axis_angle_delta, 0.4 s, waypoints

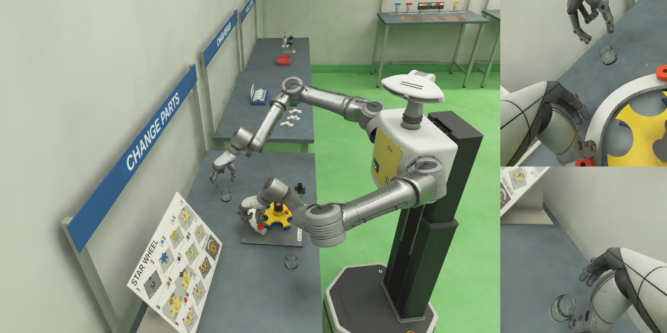R 752 -231 106, 0 0 -100, 97 25 0, 59, tips 12 13 134, 25 89 135, 7 88 136, -11 43 71. L 644 -8 60, 0 0 -100, -89 46 0, 35, tips 14 -25 134, 25 -76 135, 7 -77 135, -11 -43 71. Base. Camera 696 1084 1070, -4 -83 -56, -100 8 -5

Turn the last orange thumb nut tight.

right position: 0.0 -0.1 0.0; gripper: 5.9; thumb: 0.0 0.0 0.0; index: 0.0 0.0 0.0; middle: 0.0 0.0 0.0; ring: 0.0 0.1 0.0
left position: -2.2 1.9 0.0; rotation: 0.02 -0.01 1.00 3.8; thumb: 0.0 0.0 0.0; index: 0.0 0.0 0.0; middle: -0.1 0.0 0.0; ring: 0.0 0.0 -0.1
base: 0.0 0.0 0.0
